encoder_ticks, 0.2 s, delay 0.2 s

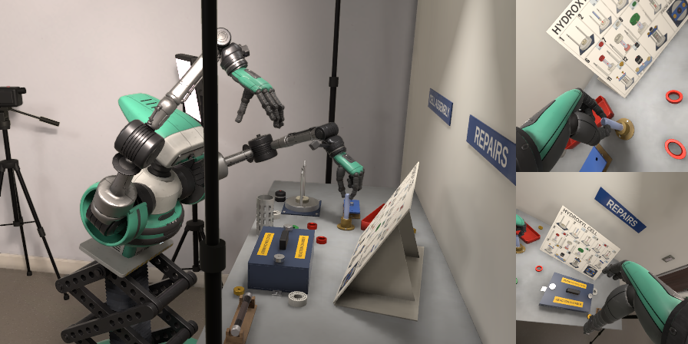R joints 165 17 -80 56 -85 111 -139, 514 -82 405, 0 0 -100, 100 0 0, 96, tips 15 -12 123, 21 106 124, 4 106 125, -13 107 122, -28 104 102. L joints 134 55 -91 82 92 -74 13, 670 286 114, -1 1 -100, -97 25 1, 4, tips 15 -32 124, 16 -59 125, 6 -44 72, -10 -40 63, -21 -39 57. Torso joints 83. Base. Camera 1043 -1229 629, -40 87 -28, 91 42 1
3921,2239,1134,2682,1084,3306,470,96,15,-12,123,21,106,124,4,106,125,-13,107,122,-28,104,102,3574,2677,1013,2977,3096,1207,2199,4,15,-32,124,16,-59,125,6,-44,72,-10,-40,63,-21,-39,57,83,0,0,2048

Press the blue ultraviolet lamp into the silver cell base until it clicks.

3921,2239,1134,2682,1084,3306,470,96,15,-12,123,21,106,124,4,106,125,-13,107,122,-28,104,102,3599,2645,1036,2927,3106,1161,2182,0,16,-41,121,17,-51,122,6,-44,67,-10,-40,59,-21,-40,54,83,0,0,2048
